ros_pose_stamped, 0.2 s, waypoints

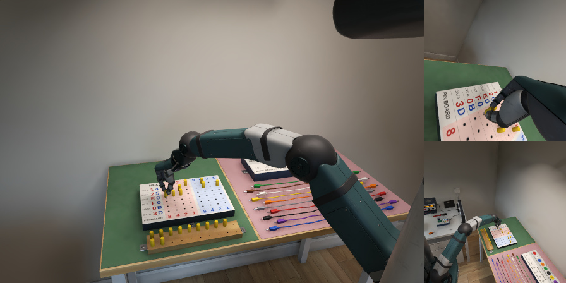R 547 519 91, -1 0 -100, 70 71 -1, 0, tips 15 36 124, 16 57 125, 7 44 64. Camera -274 411 692, 89 -5 -45, -4 -100 3
pose: {position: {x: 0.5468, y: 0.5188, z: 0.0915}, orientation: {x: -0.380, y: -0.925, z: 0.003, w: 0.003}}
gripper: {position: 0.0000}
thumb: {thumb_x: 0.0152, thumb_y: 0.0356, thumb_z: 0.1236}
index: {index_x: 0.0160, index_y: 0.0571, index_z: 0.1249}
middle: {middle_x: 0.0068, middle_y: 0.0439, middle_z: 0.0640}

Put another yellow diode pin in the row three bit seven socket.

pose: {position: {x: 0.5597, y: 0.5204, z: 0.0795}, orientation: {x: -0.383, y: -0.924, z: 0.000, w: 0.001}}
thumb: {thumb_x: 0.0161, thumb_y: 0.0478, thumb_z: 0.1195}
index: {index_x: 0.0177, index_y: 0.0448, index_z: 0.1200}
middle: {middle_x: 0.0068, middle_y: 0.0444, middle_z: 0.0631}
